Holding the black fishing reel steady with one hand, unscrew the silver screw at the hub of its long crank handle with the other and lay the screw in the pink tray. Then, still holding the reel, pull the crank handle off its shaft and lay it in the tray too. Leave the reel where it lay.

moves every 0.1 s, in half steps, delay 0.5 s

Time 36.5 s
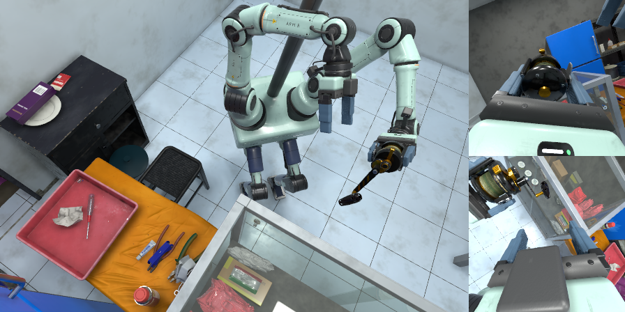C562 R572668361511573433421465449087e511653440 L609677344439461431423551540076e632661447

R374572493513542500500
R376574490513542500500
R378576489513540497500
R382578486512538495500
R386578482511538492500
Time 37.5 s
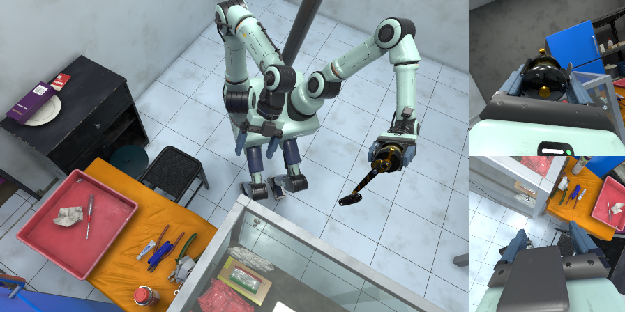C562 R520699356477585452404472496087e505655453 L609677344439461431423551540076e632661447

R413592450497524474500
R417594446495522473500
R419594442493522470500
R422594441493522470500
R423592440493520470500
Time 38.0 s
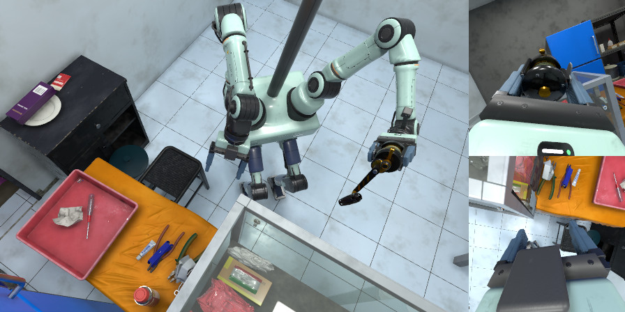C562 R499717348477589461403483518087e504654446 L609677344439461431423551540076e632661447

R423592440492520471500
R421592439492520471500
R421592439492522471500
R421592439493522470500
R423590440492520471500
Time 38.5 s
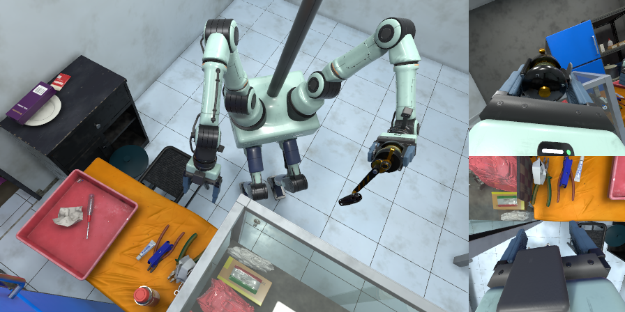C562 R482736337490592461406504534087e497655431 L609677344439461431423551540076e632661447

R425586440492520471500
R429580445491518473500
R437572451492516476500
R449560459492514480500
R459548466495512484500
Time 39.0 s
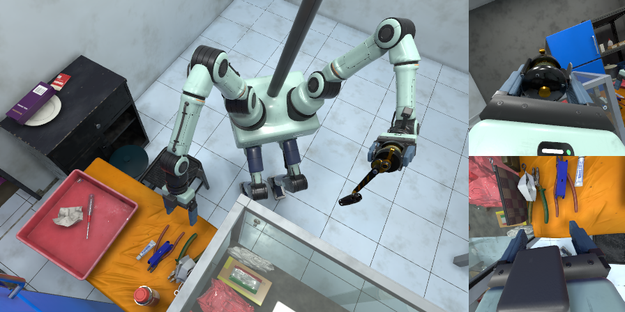C562 R465756324504591458415526547087e489662410 L609677344439461431423551540076e632661447

R471534477496508489500
R485518486
hold
R499500497
hold
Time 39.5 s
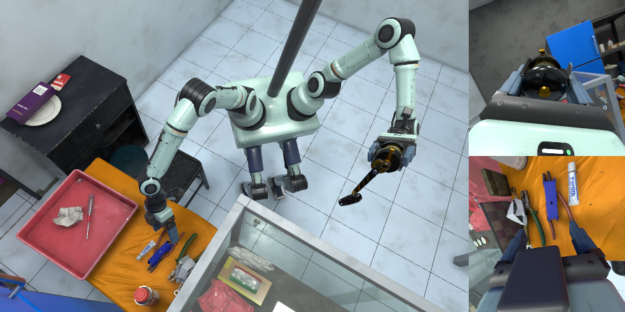C562 R452772314514587452428542555087e482676391 L609677344439461431423551540076e632661447

hold
hold
hold
hold
hold
hold
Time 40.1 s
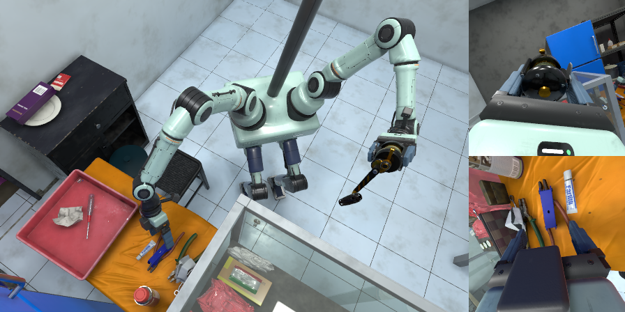C562 R449775311516586451431545556087e479681387 L609677344439461431423551540076e632661447

hold
hold
hold
hold
hold
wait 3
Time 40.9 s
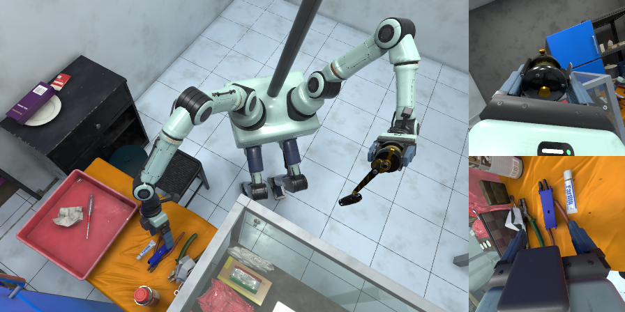C562 R449775311516586451431545556087e479681387 L609677344439461431423551540076e632661447

hold
hold
hold
hold
hold
hold
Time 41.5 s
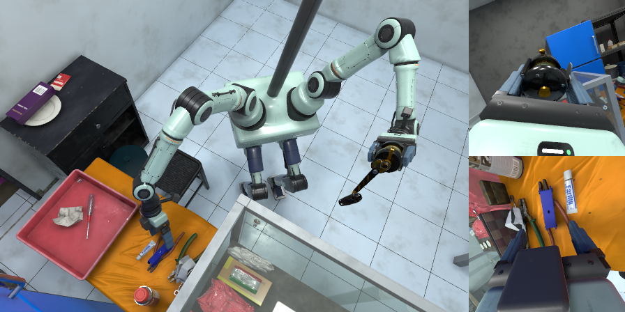C562 R449775311516586451431545556087e479681387 L609677344439461431423551540076e632661447

hold
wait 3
R501518494501502498460
R504538488501502498460
R506554483501504498460
R505556480498504499489
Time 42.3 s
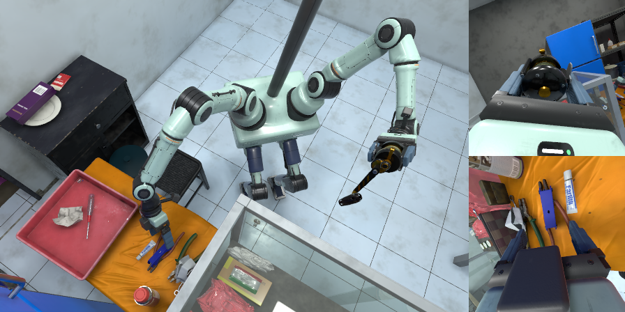C562 R449775311516586451431545556087e479681387 L609677344439461431423551540076e632661447

R506548479498502499500
R505540480
R504526487500500500500
hold
hold
hold
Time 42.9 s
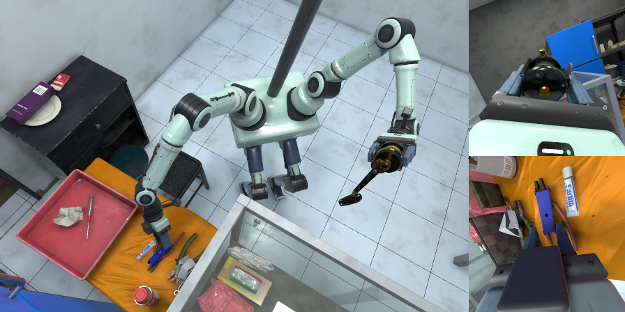C562 R450782309516586451432546557037e477686384 L609677344439461431423551540076e632661447

hold
hold
hold
hold
hold
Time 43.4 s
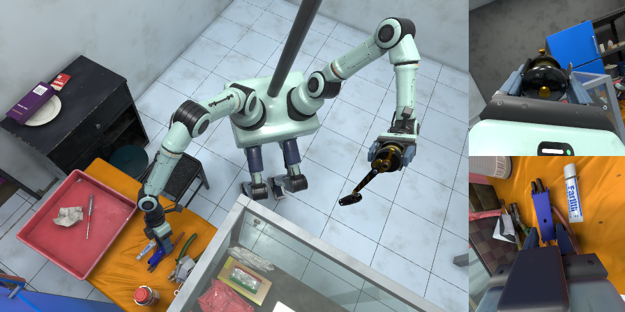C562 R451787306516586451432546557037e477689381 L609677344439461431423551540076e632661447

hold
hold
hold
hold
hold
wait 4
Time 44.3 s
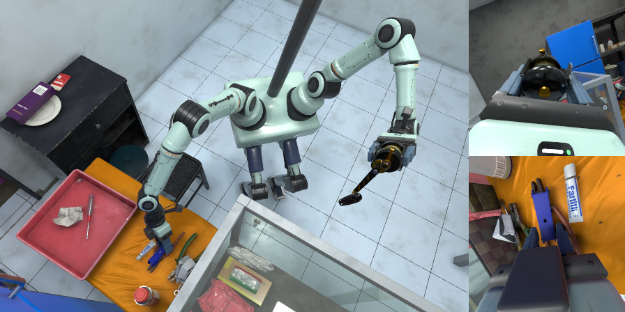C562 R451787306516586451432546558037e477689381 L609677344439461431423551540076e632661447

hold
hold
hold
hold
hold
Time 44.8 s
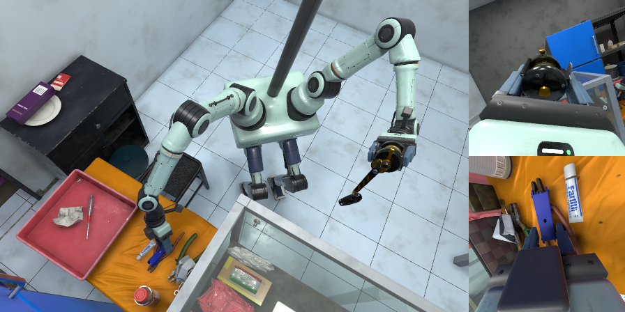C562 R451787306516586451432546558037e477689381 L609677344439461431423551540076e632661447

hold
hold
hold
hold
hold
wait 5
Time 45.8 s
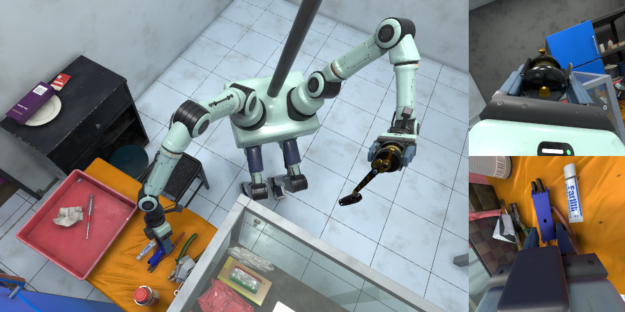C562 R451787306516586451432546558037e477689381 L609677344439461431423551540076e632661447

hold
hold
R501502498500500500463
hold
hold
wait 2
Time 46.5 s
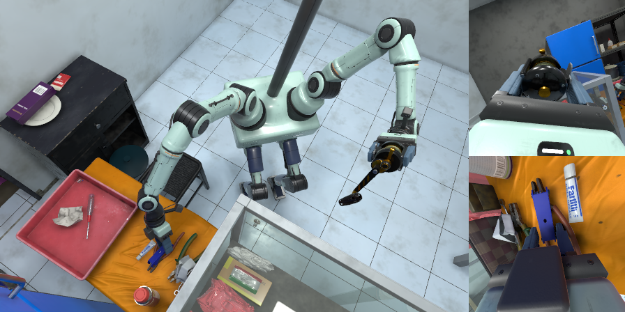C562 R451787306516586451432546558037e477689381 L609677344439461431423551540076e632661447

hold
hold
hold
hold
hold
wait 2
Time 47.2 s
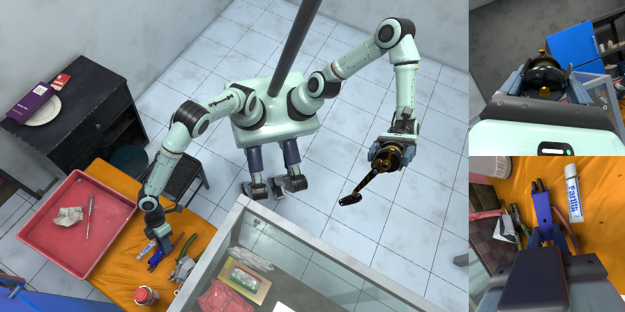C562 R451787306516586451432546558026e477689381 L609677344439461431423551540076e632661447

hold
hold
hold
hold
hold
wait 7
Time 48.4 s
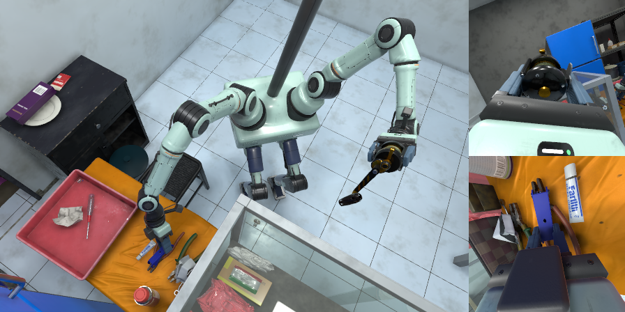C562 R451787306516586451432546558026e477689381 L609677344439461431423551540076e632661447

hold
hold
hold
hold
hold
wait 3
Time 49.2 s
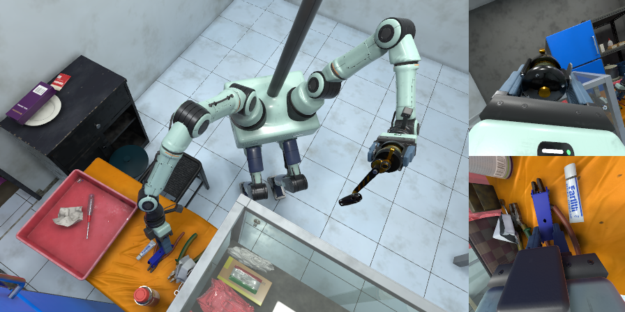C562 R451787306516586451432546558026e477689381 L609677344439461431423551540076e632661447

hold
hold
hold
hold
hold
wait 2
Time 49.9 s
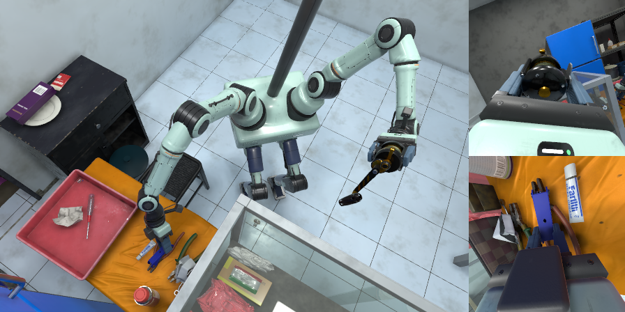C562 R451787306516586451432546558026e477689381 L609677344439461431423551540076e632661447

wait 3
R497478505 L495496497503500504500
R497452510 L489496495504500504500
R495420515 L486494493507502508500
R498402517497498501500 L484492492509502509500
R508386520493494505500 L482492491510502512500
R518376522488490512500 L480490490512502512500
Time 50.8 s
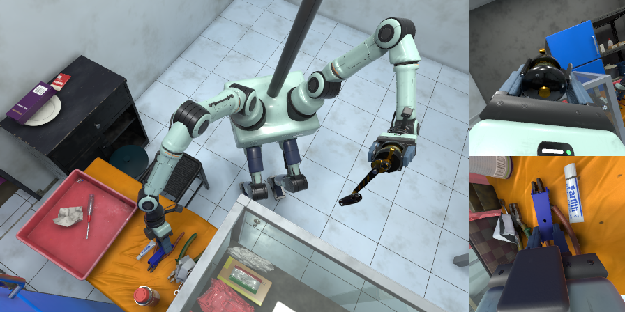C562 R451787306516586451432546558026e477689381 L609677344439461431423551540076e632661447

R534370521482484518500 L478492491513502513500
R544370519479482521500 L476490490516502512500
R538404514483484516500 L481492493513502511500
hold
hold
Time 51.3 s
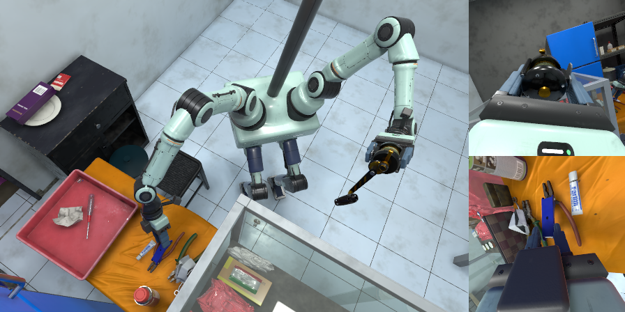C562 R450772309516585450431546556029e480680388 L607676343440462430422545543076e631660448

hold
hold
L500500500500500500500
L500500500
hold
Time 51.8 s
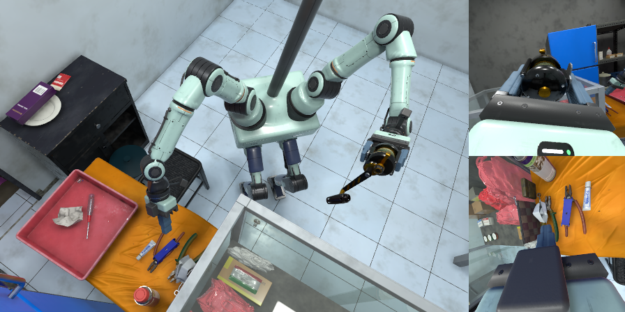C562 R457749313512580441421543543000e486667403 L603675341442464427419534548076e630660449

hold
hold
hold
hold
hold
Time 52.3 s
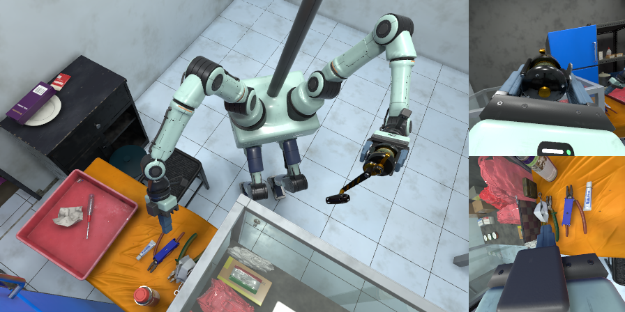C562 R457749313512580441421543543000e486667403 L602675341442465427419534548076e630660449

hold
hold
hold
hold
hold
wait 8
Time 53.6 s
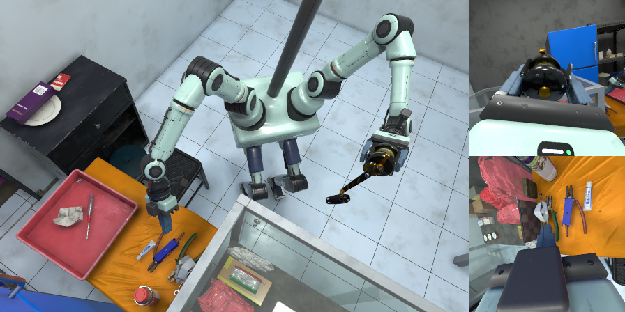C562 R457749313512580441421543543000e486667403 L603675341442465427419534548076e630660449

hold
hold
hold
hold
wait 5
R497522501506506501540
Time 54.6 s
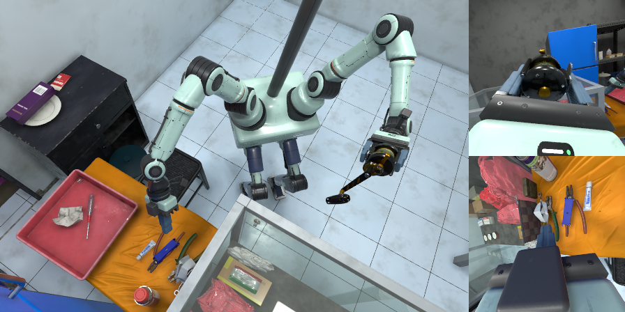C562 R457749313512580441421543543000e486667403 L603675341442465427419534548076e630660449

R496548500513510500540
R494576499521516499540
R492592498522520500515
R494596499525520499500
R494592499524520501500
R494578499522518500500
R496562500517514502500
R496538498511508501500
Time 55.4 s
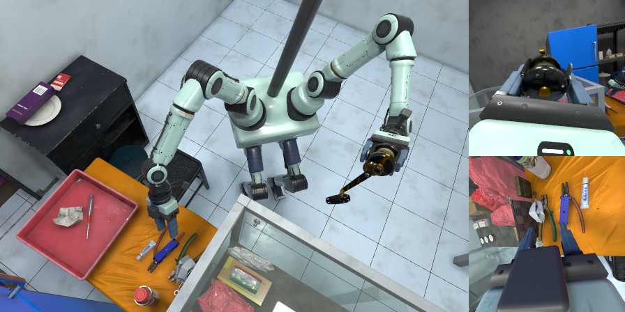C562 R457755313509583446423540549049e486669399 L603675341442465427419534548076e630660450

R498518499504504500500
hold
hold
hold
hold
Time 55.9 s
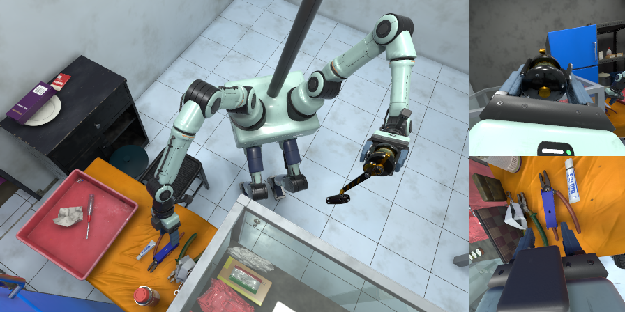C562 R456773312503591459431531565055e485676389 L603675341442465427419534548076e630660450

hold
hold
hold
hold
hold
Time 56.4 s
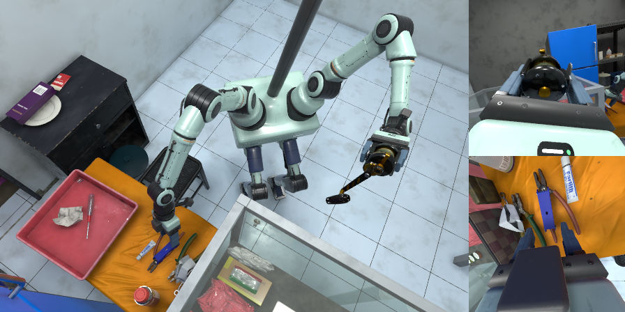C562 R455776312502592461432530567055e485678387 L603675341442465427419534548076e630660450

hold
hold
hold
hold
hold
hold
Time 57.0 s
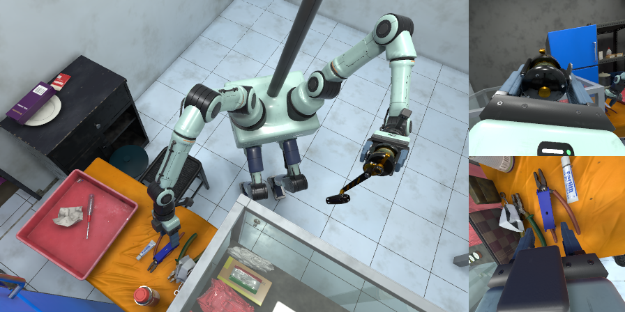C562 R455776312502592461432530567055e485678387 L603675341442465427419534548076e630660449

hold
R500520496501500503482
R501538489502500505500
R501554485502500505500
R500556482501502507500
R500552482
R499544484
R501528489
R500514496
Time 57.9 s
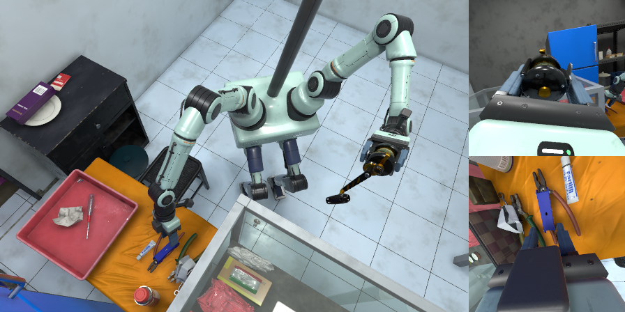C562 R455778312501592462431529567037e485679386 L603675341442465427419534548076e630660450

hold
hold
hold
hold
hold
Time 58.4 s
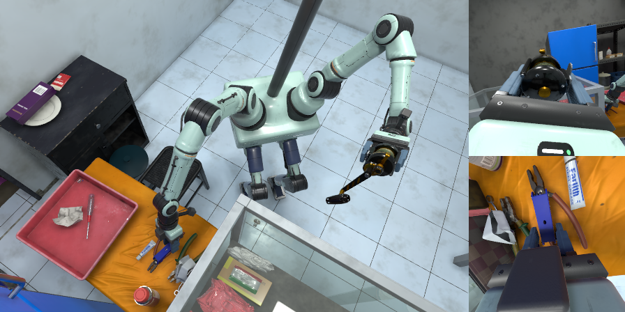C562 R455788308498593462431526568037e485685380 L603676341442465427419534548076e630660450

hold
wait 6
R500502500500500500463
hold
hold
hold
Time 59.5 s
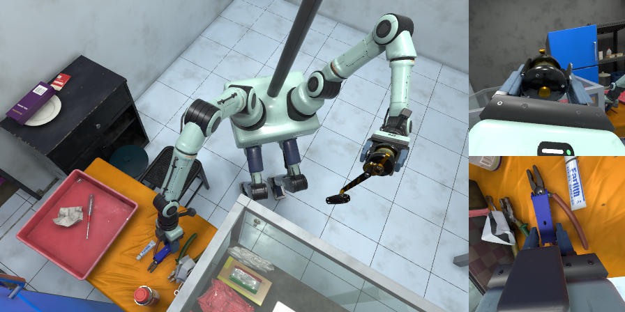C562 R455788308498592462431526568037e485685380 L603675341442465427419534548076e630660449

hold
hold
hold
hold
hold
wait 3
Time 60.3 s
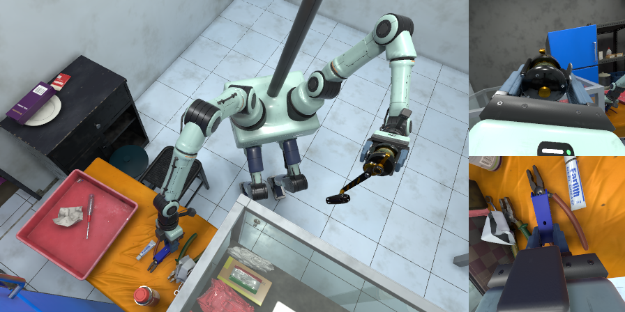C562 R455788308498592462431526568026e485685380 L603675341442465427419534548076e630660450

hold
hold
hold
hold
hold
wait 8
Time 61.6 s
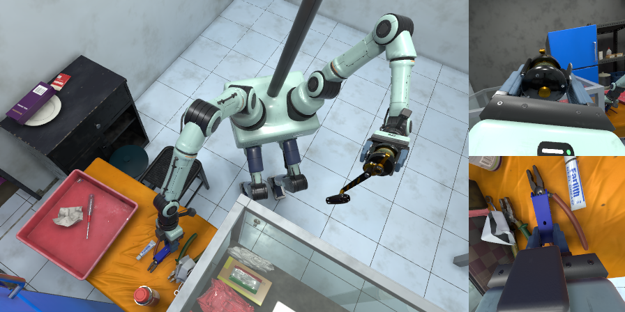C562 R455788308498592462431526568026e485685380 L603675341442465427419534548076e630660450

hold
hold
hold
hold
hold
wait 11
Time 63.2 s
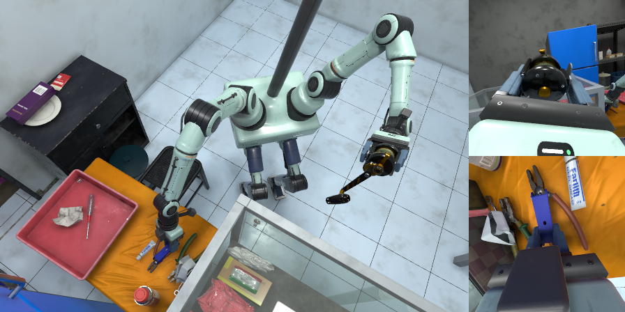C562 R455788308498592462431526568026e485685380 L603675341442465427419534548076e630660450

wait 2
R501478503 L496496498501500503500
R501452507 L491494496504500504500
R499418511 L487492496505502507500
R501398516497498501500 L484492496507502508500
R510382516493492501500 L483492494506502510500
R521372517486484502500 L481492493508502511500
R532364516479476501500 L479490492510502512500
R541362516473470500500 L478490491511502510500
R547362514470466501500 L478488491512502512500
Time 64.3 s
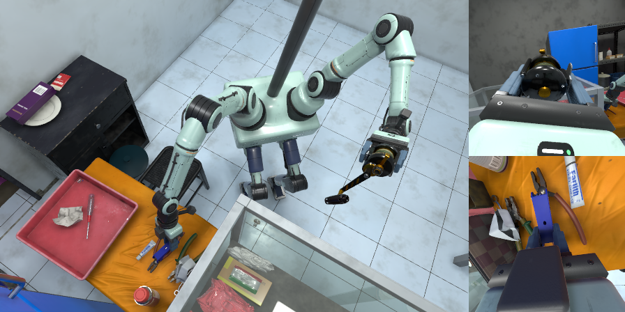C562 R455782309498592462431526568026e486682382 L602675340442466426419531549076e630660450

R547362512468464502500 L476488490512502512500
R550362511468462502500 L474488489513502513500
R549360513468462502500 L472488489513502513500
R551360514468464502500 L472486489515502514500
R550360516468464502500 L472488489515502514500
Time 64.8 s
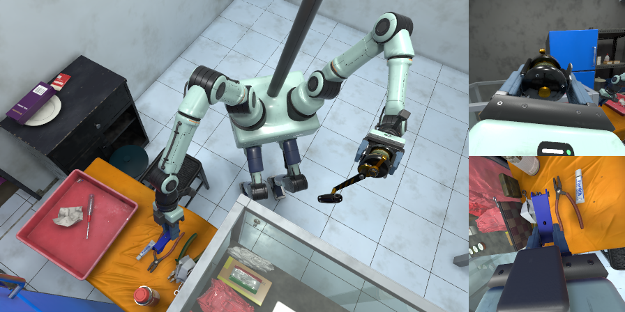C562 R459759312501589454425531558026e488668399 L598674339443467425418523552076e630659450

R550360516466464501500 L472488489515502514500
R550360516466464501500 L470488489513502515500
R550360516466464501500 L472486489513502515500
R552362517467464504500 L472486489513502515500
R553364519467464504500 L472486489515502514500
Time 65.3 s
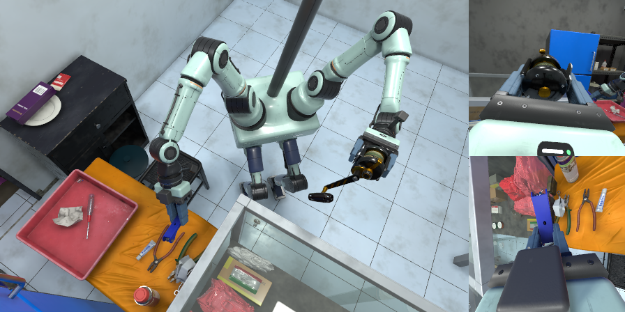C562 R470727315516575436412540526026e490660418 L592672336445470422417509555076e629659451

R558368522467464504500 L470488488515502514500
R567378527466466506500 L470488488515502514500
R576390531464466509500 L472488489514502516500
R587404536463470511500 L472486489513504515500
R596418541461472512500 L472486489513504515500
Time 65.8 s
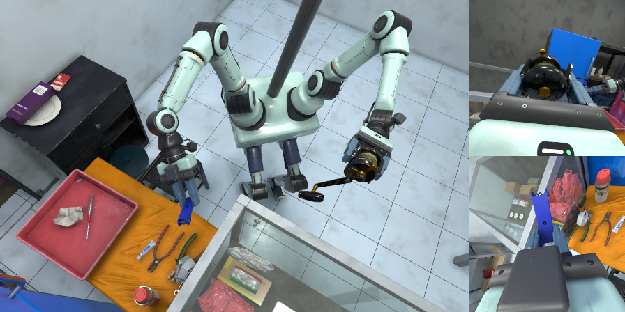C562 R481698318533559426409541492026e489658431 L586669334447473420417495556076e629659450

R605434545460476514500 L474488489513502513500
R613446547459478515500 L473488491513502513500
R619458552460480518500 L475490492512502512500
R625468555459482520500 L477490493512502512500
R628476557459484520500 L479492492510502512500
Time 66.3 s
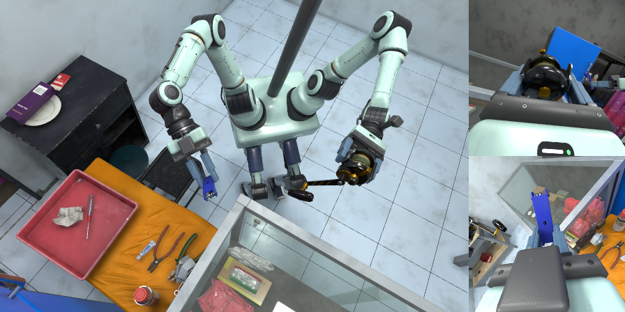C562 R495673324549542424413530461026e487658440 L580667331448477418420480556076e628659449

R629478555459484520500 L479490492510502512500
R627482549459486520500 L481490493509502509500
R622486538463486517500 L483492494507502508500
R605500509473490514500 L485492495505502507500
R582514478483494507500 L487494494505500507500
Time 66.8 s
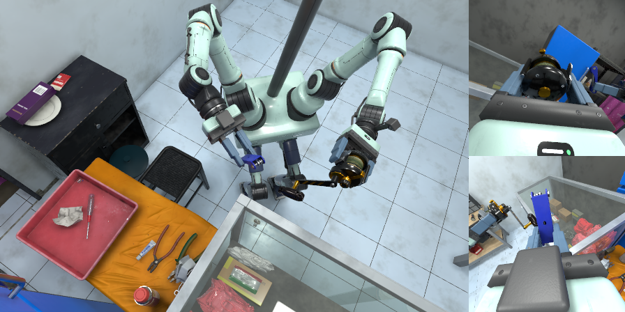C562 R519662334557526422419506442026e484661453 L575665329449480416423468555076e628659447

R559522458 L489494495505500507500
R542524456497498501500 L491494496505500507500
R523516471 L492494498
R512508486
hold
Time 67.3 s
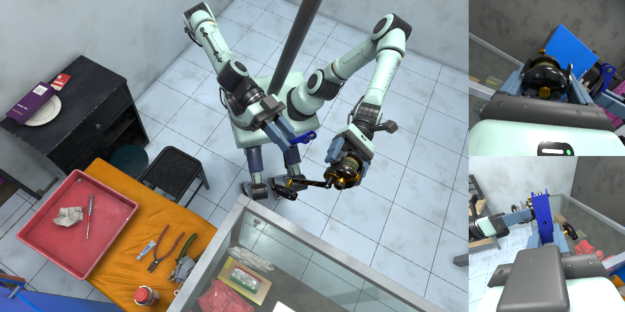C562 R544659343562513423426479437026e480664456 L571664328449483416426459553076e628659446

hold
hold
hold
hold
hold
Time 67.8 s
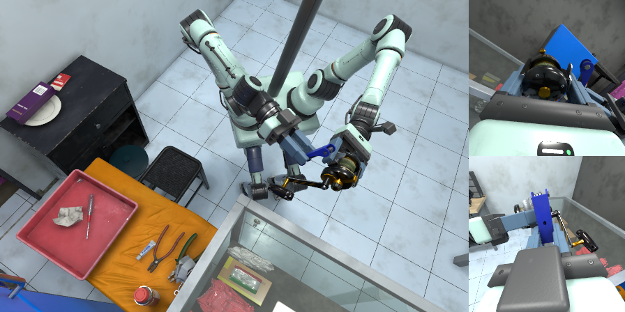C562 R553662336563511423427475436026e479662446 L569663327450484415427455552076e627659445

hold
hold
hold
hold
hold
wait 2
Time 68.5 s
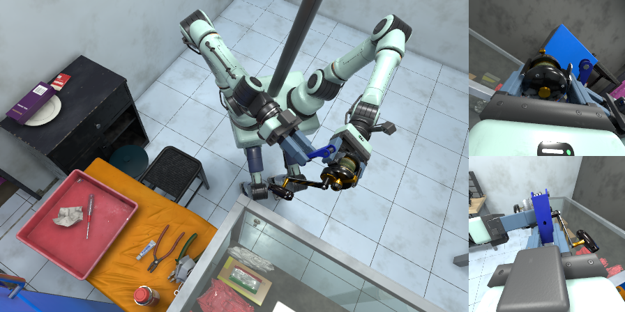C562 R553662335563511423427476436026e479662445 L569663327450484415427455552076e627659445

hold
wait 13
R506502492
R512504484
R515506478
R513504482
